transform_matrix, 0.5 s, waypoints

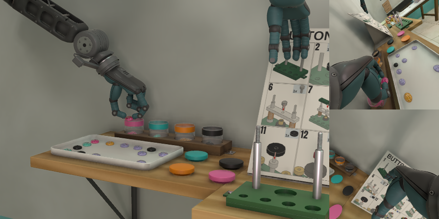R 330 -415 251, 0 0 -100, 100 0 0, 96, tips 15 -12 123, 21 106 124, 4 106 125, -13 107 122. L 422 1 67, 5 -1 -100, -19 98 -2, 7, tips 18 -31 107, 18 -62 108, 6 -44 64, -10 -42 57. Camera -616 -686 312, 86 48 -17, 49 -87 0
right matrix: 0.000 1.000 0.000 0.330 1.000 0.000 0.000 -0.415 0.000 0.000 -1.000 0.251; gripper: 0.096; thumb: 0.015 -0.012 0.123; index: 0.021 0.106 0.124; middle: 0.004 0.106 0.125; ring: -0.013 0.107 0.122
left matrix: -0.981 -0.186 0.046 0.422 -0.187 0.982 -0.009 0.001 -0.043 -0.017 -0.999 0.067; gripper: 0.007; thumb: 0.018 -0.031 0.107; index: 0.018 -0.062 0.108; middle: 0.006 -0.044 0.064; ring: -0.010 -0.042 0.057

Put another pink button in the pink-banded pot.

right matrix: 0.000 1.000 0.000 0.330 1.000 0.000 0.000 -0.415 0.000 0.000 -1.000 0.250
left matrix: -0.939 -0.337 0.068 0.473 -0.338 0.941 -0.005 0.017 -0.062 -0.027 -0.998 0.058; gripper: 0.006; ring: -0.010 -0.041 0.058
